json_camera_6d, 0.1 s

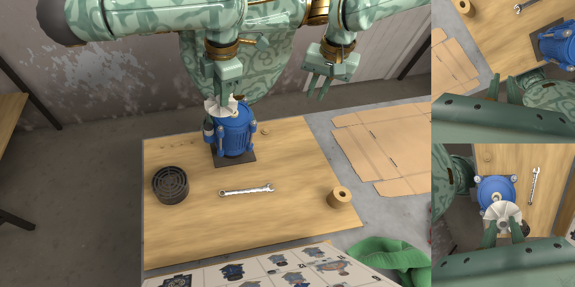R 14 -116 570, 1 60 80, 39 74 -55, 26. L 265 -132 607, 1 59 81, -88 -37 29, 16. Base. Camera 1483, -2 -59 -81
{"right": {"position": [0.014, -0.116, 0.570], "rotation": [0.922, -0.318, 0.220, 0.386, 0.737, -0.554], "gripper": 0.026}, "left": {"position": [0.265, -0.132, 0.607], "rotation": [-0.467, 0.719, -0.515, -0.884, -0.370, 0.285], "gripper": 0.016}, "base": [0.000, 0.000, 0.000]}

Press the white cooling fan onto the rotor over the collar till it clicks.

{"right": {"position": [0.019, -0.121, 0.576], "rotation": [0.899, -0.364, 0.243, 0.437, 0.722, -0.536], "gripper": 0.000}, "left": {"position": [0.265, -0.132, 0.607], "rotation": [-0.467, 0.719, -0.515, -0.884, -0.370, 0.285], "gripper": 0.016}, "base": [0.000, 0.000, 0.000]}
